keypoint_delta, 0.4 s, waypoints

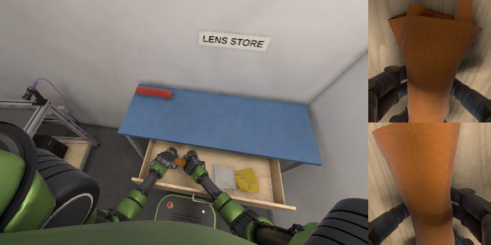R 23 995 289, -16 99 4, -21 1 -98, 33, tips 0 -25 145, 12 24 146, -12 27 147. L -57 994 301, 15 99 -2, 14 0 99, 33, tips 0 25 145, 12 -24 146, -12 -26 147. Base. Camera 1670, 0 86 51, 100 0 0

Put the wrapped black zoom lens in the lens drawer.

R499501499498501481504500512t500508498i500494499m500492498 L499502498498500482502499512t500496499i500502499m500505499 B500500500
